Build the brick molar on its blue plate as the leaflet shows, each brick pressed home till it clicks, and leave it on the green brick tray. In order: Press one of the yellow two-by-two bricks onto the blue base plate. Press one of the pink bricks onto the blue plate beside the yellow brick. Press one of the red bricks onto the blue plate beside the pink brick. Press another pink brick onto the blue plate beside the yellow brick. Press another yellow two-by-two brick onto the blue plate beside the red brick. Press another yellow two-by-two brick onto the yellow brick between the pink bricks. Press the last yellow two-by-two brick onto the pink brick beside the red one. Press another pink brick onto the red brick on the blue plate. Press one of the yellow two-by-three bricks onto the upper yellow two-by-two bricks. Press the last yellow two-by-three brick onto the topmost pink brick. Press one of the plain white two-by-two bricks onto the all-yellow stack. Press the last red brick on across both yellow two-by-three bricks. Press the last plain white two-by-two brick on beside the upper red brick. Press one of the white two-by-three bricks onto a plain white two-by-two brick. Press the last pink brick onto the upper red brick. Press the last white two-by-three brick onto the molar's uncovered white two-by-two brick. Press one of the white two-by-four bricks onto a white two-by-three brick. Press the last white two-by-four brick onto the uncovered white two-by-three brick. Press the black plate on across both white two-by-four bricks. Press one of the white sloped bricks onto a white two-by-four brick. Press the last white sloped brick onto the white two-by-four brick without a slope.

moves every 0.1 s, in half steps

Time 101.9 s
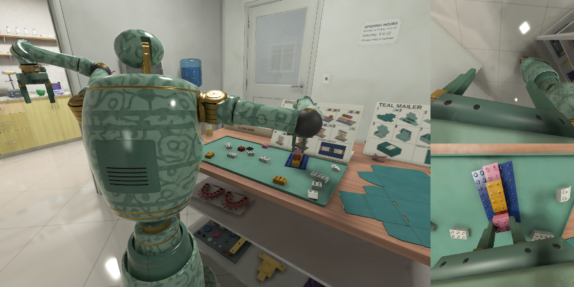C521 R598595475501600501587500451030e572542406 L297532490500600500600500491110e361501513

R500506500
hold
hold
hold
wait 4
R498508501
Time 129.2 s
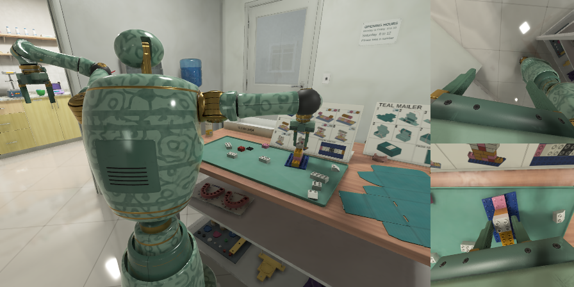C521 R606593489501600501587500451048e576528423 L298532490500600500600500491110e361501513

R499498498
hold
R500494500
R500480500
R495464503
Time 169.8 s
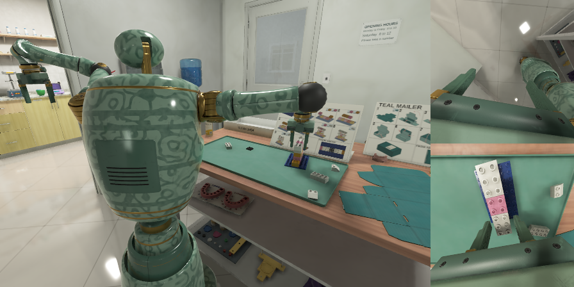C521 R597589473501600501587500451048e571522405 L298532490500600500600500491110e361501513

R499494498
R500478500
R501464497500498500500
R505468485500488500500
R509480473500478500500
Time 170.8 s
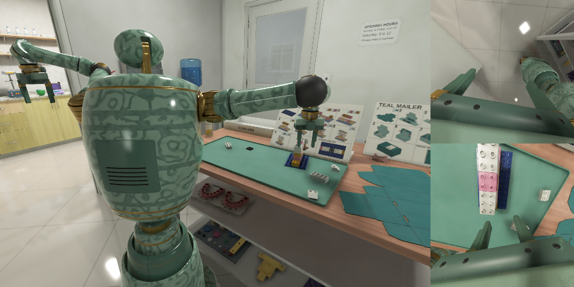C521 R600584462500600502598500480048e566517397 L297532490500600500600500491110e361501513

R512532459500464500500
R511532460500464500500
R511530460500464500500
R511530460500464500500
R512532459499464498500
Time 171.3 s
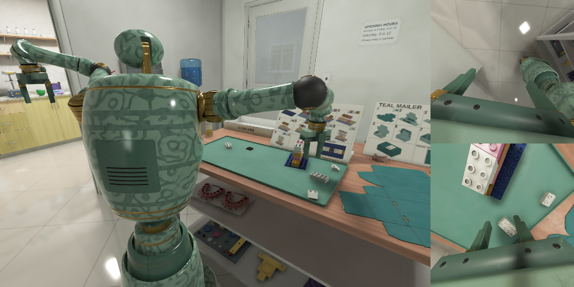C521 R603594450500600502598500519048e563517392 L297532490500600500600500491110e361501513

R512532459499464498500e494510487
R511532460500464500500
R511530465500464500500
R509524469498466501500
R507518474498470501500
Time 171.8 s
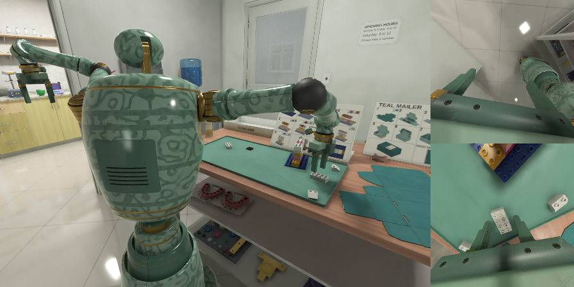C521 R606602440500600501586500551048e562518389 L297532490500600500600500491110e361501513

R506514482500474500500
R503506489500484500500
R501500497
hold
hold
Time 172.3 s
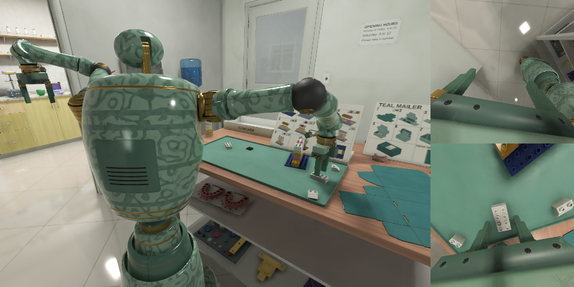C521 R607604437500600501579500562048e562518389 L297532490500600500600500491110e361501513

R498514501
R498528501
R500526500e503518501
R499518498
R499510498
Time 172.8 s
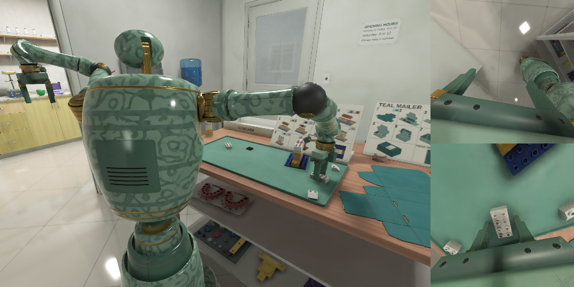C521 R607610438500600501579500562048e563521389 L298532490500600500600500491110e361501513

hold
hold
R500498500502500499460
R500498500502500499460
R500500500500500500460
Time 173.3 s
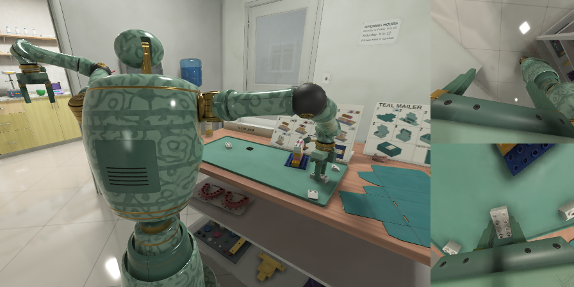C521 R607610438500600502579499561030e563521389 L297532490500600500600500491110e361501513

R500500500500500500490
R500496500500500500490
R500478500500500500490
R498460501500502500500
R499454510500512500500
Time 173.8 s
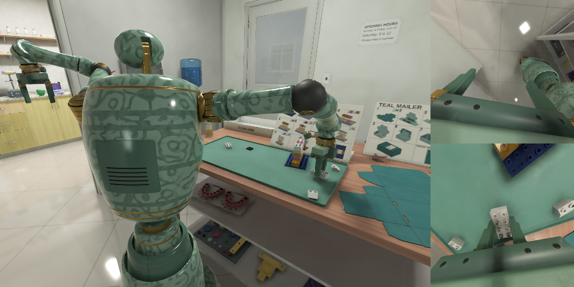C521 R607605438500600501579499561030e562519389 L298532490500600500600500491110e361501513

R499458522500522500500
R499460536500530500500
R498460546500534500500e512496519
R499458552498536501500e515498524
R499456555500536500500e517500527
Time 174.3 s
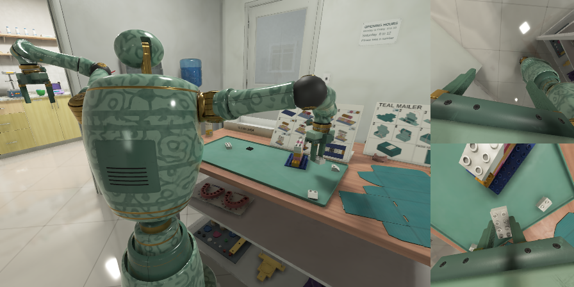C521 R607592450500600501594500533030e564516393 L297532490500600500600500491110e361501513

R499458555500536500500e517500527
R499458555500536500500
R499456555500534500500
R497458556500536500500
R498472560502536499500
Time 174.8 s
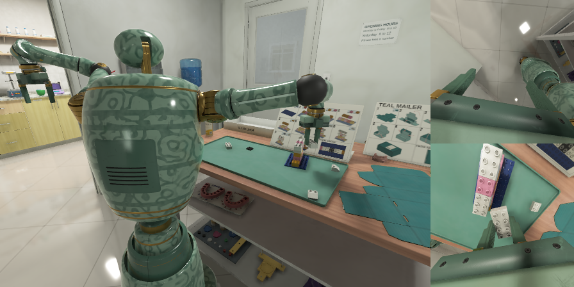C521 R606581465500600501600500498030e569516402 L297532490500600500600500491110e361501513

R499488567502536499500
R499496567500536500500e523526552
R497500568500536500500
R498500565502536499500
R499500555502534499500
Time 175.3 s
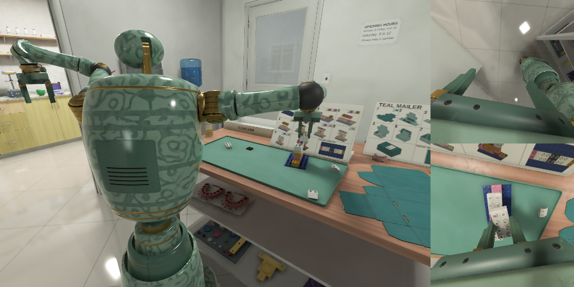C521 R606580484500600501593501464030e575522416 L298532490500600500600500491110e361501513

R499500543502530499500
R499500529500524500500
R500504514500514500500
R499508503
R500506500
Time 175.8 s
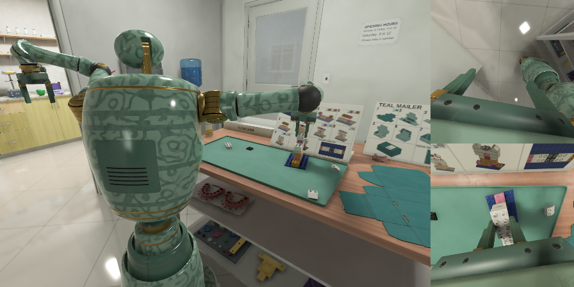C521 R606581489500600501587501451030e576525422 L297532490500600500600500491110e361501513

hold
hold
hold
R499502498
R499506498
R500508500
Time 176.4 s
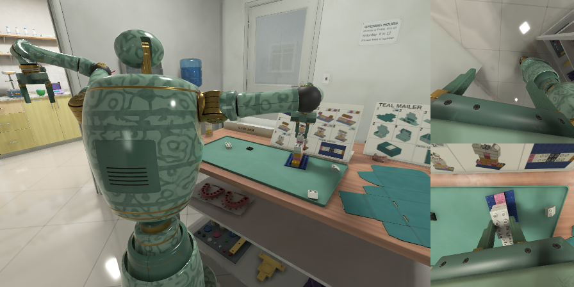C521 R605582489500600501587501451030e576525422 L297532490500600500600500491110e361501513

R500510500
R499520498
R499530498
R499534498
hold
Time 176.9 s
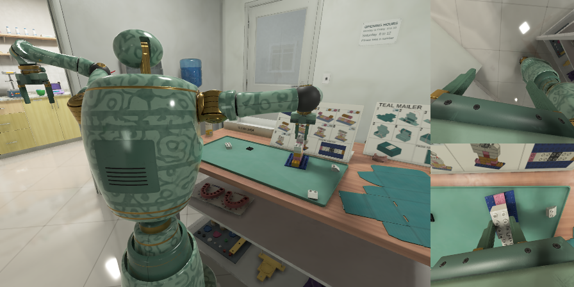C521 R605584489500600501587500451030e576525422 L297532490500600500600500491110e361501513

hold
hold
R500512500500500500500
R500502500500500500518
R500500500
R499496498
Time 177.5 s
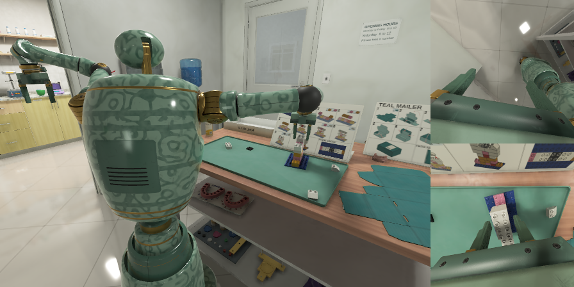C521 R606584489500600501587500451048e576525422 L298532490500600500600500491110e361501513

hold
R499496498
R500480500
R497462502
R475466513500494500500
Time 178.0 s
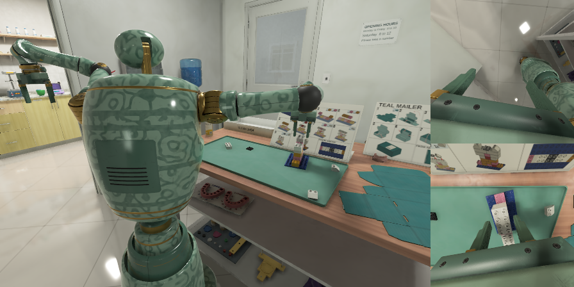C521 R605580489500600501587500451048e576524422 L298532490500600500600500491110e361501513

R449480527500488500500
R432494538500486500500
R420506545500484500500
R414516547500484500500
R409522547501482502500
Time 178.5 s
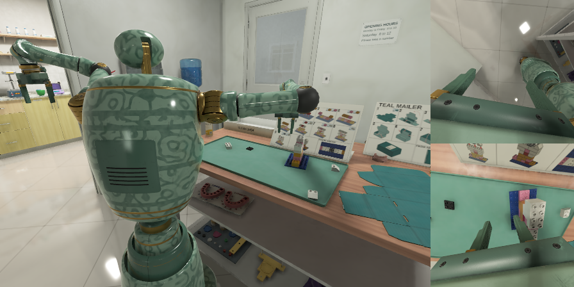C521 R586579500501600501593500463048e577527427 L297532490500600500600500491110e361501513

R409526547501482502500
R409526550500482500500
R410524549500482500500
R409524550499482503500e495532564
R410526549499484503500e490530567
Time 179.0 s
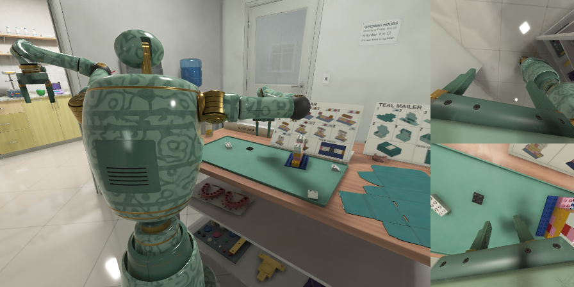C521 R561586514500600501598500480048e577536442 L297532490500600500600500491110e361501513

R410528549500484500500
R411532546500482500500
R414532547501482502500
R412536548501482502500
R413538545503482501500
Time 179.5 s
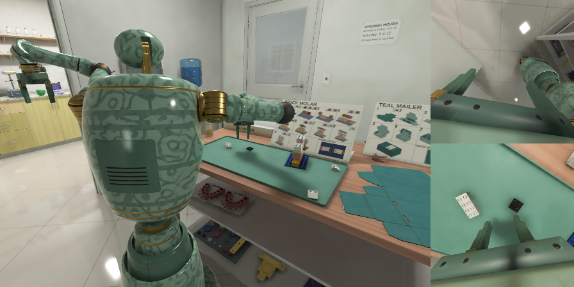C521 R536595527500600500600500497048e570546463 L298532490500600500600500491110e361501513

R420536542503482501500
R431532536500482500500
R447524528500486500500
R462518519501488502500
R482510509
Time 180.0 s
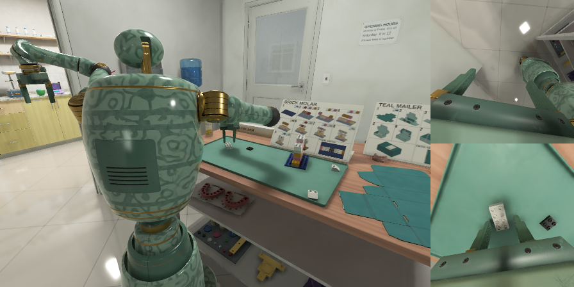C521 R519602536500600501599500511048e561552477 L297532490500600500600500491110e361501513

hold
hold
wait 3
R501498497
hold
hold
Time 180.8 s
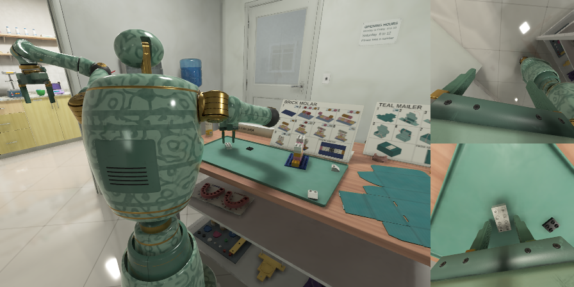C521 R518603537500600501599500512048e561552477 L297532490500600500600500491110e361501513

hold
R500514500500498500500
R499526498
R499526498
R500518500
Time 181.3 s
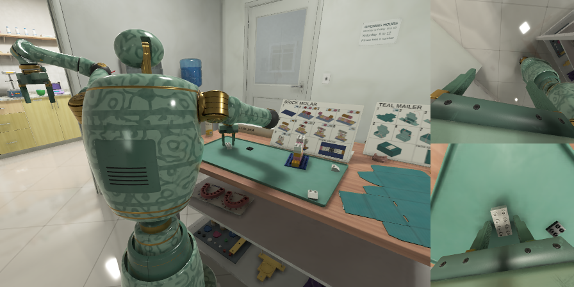C521 R518607537500600501599500513048e561554477 L297532490500600500600500491110e361501513

R499510498
hold
hold
R500498500500500500460
R500498500500500500460
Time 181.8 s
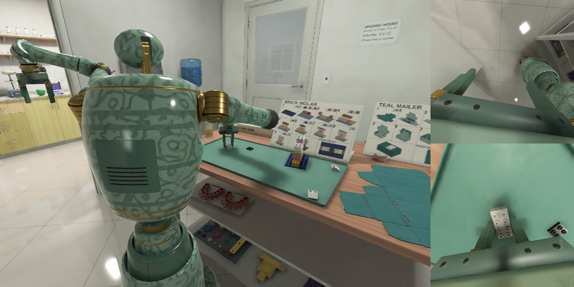C521 R518609537500600501599500513036e560555476 L297532490500600500600500491110e361501513

R500500500500500500464
hold
R502496499
R502478499
R502458496
R520454483500506500500
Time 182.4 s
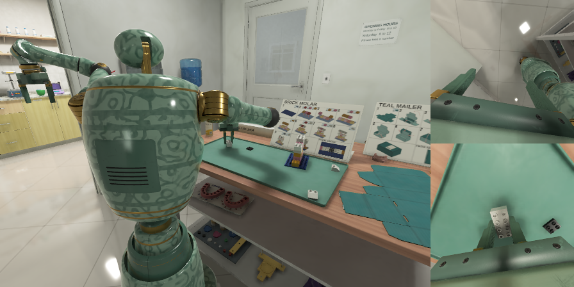C521 R519603536500600501599500513030e561553477 L297532490500600500600500491110e361501513

R541458467500512500500
R559462454500514500500
R569464445499516498500
R577464438499518498500
R579462437498518501500
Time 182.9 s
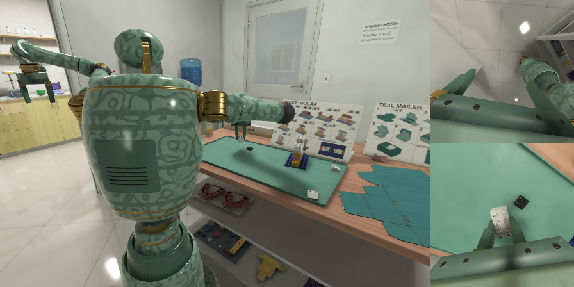C521 R537593522500600502600500497030e572545460 L297532490500600500600500491110e361501513

R580460436498518501500
R580464436499518498500
R581466438499518498500
R580468436498518501500
R582470435500518500500
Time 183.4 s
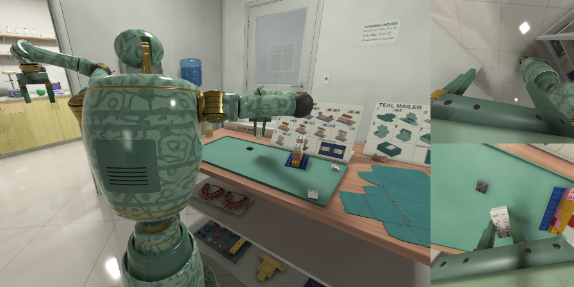C521 R557584506500600501598500482030e577532436 L297532490500600500600500491110e361501513

R584472434500518500500
R582474435500516500500
R583478437499516498500
R585478436499518498500
R582480435500518500500e483476447
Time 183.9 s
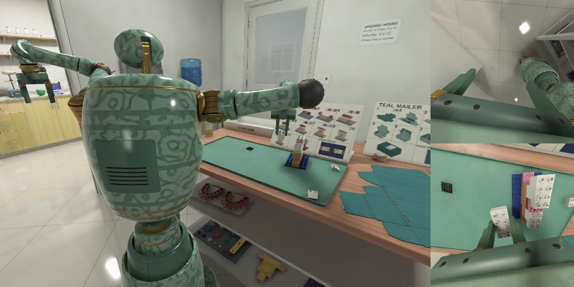C521 R580578488500600501594500465030e574520415 L297532490500600500600500491110e361501513

R573484440500518500500e485484457
R568488446499518498500e487486468
R550494459499516498500
R536500471499512498500
R519508486500506500500
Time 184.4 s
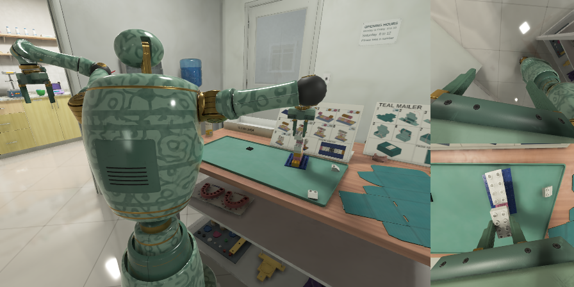C521 R597576475500600501588500452030e571517406 L297532490500600500600500491110e361501513

R507510496
R500506500
hold
hold
R497506499
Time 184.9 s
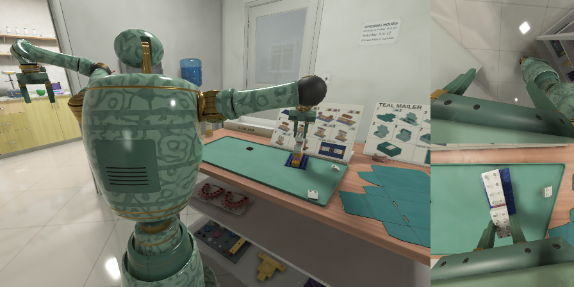C521 R597577475500600501587501451030e571517406 L297532490500600500600500491110e361501513

R497514499
R500518500
R501516502
R501514502
R501512502
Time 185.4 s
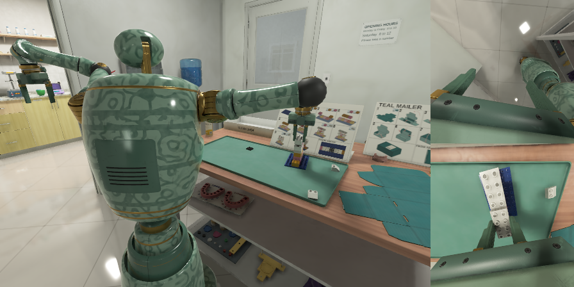C521 R597582475500600501587501451030e571518407 L297532490500600500600500491110e361501513

R500510500
R502512499
R500520500
R499528498
R500528500
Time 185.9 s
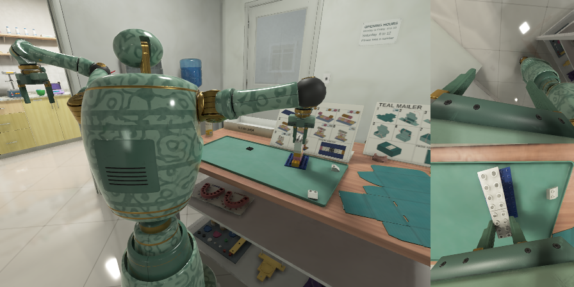C521 R598584475501600502587500451030e572518407 L297532490500600500600500491110e361501513

hold
hold
R499512498
R499500498500500500518
R499498498
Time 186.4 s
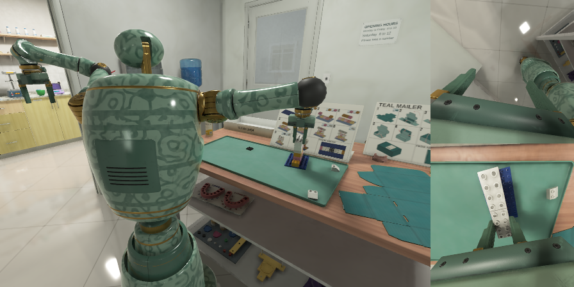C521 R598584475500600502587500451045e571518407 L298532490500600500600500491110e361501513

hold
hold
R500494500
R502478499
R498464504e499500498
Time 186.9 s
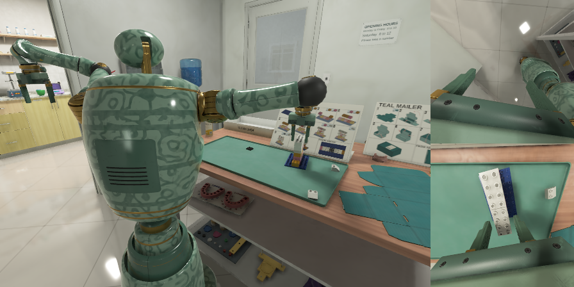C521 R598582475500600502587500451048e571517407 L298532490500600500600500491110e361501513

R479468520500504500500
R462480540500506500500
R449496555500508500500
R440510563500510500500
R436526568500512500500
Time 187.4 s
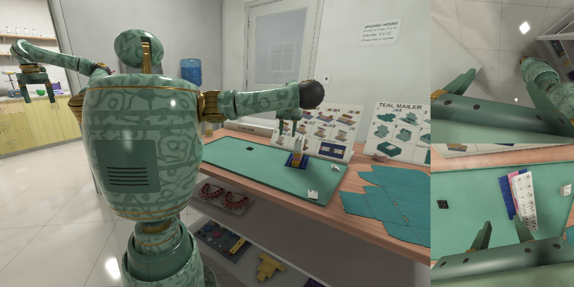C521 R585579488501600502583500444048e574520414 L297532490500600500600500491110e361501513

R435538569500512500500
R435542569501510502500
R436540568501510502500
R436540568500510500500
R435542569500510500500
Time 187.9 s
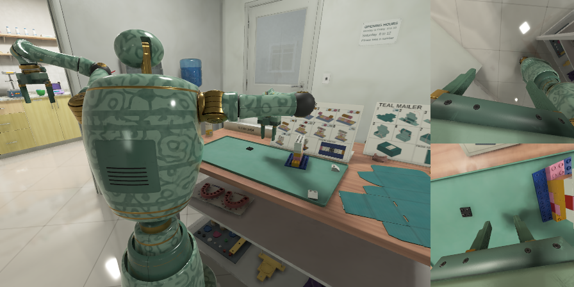C521 R567590508500600501577500436048e577531433 L297532490500600500600500491110e361501513

R435542569500512500500
R436542568503512501500
R444540561503510501500e484538569
R450536552500510500500e482530563
R462528540500508500500
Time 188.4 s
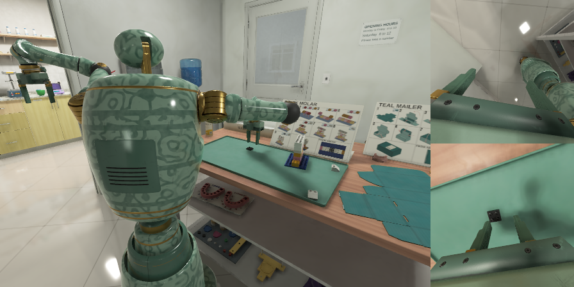C521 R552600524500600501570500429048e574543453 L297532490500600500600500491110e361501513

R473522529500508500500
R487512513
hold
R499498498
hold
R500502500
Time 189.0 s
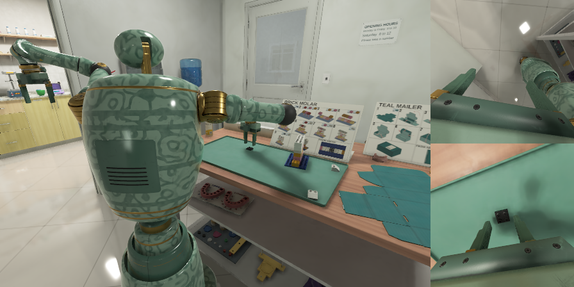C521 R549603528500600501568500426048e572546458 L297532490500600500600500491110e361501513

R502514499
R502524499
R502526499503500501500
R501524497
R501516497
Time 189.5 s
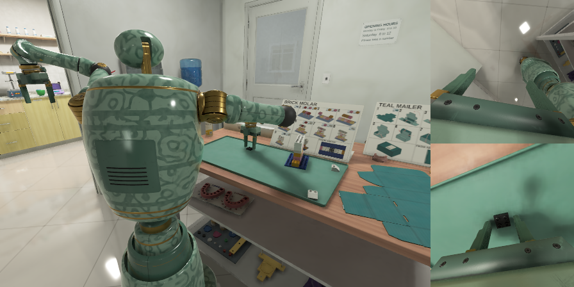C521 R549609527500600501568501426048e572548457 L297532490500600500600500491110e361501513

R500508500
R500504500
hold
hold
R500500500500498500460
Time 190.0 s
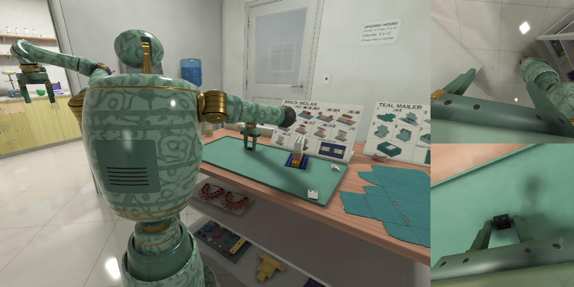C521 R549610528500600502568501427048e572548458 L297532490500600500600500491110e361501513

R500500500500498500460
R499498498500500500460
R499498498500500500490
R502488499500500500490
R502468499500500500490
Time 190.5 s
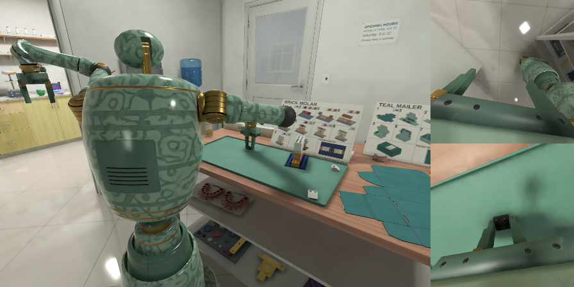C521 R549609527500600501568501427030e572548458 L297532490500600500600500491110e361501513

R509454492
R524454478500496500500
R542458462500492500500
R555458452498490501500
R562458445498490501500
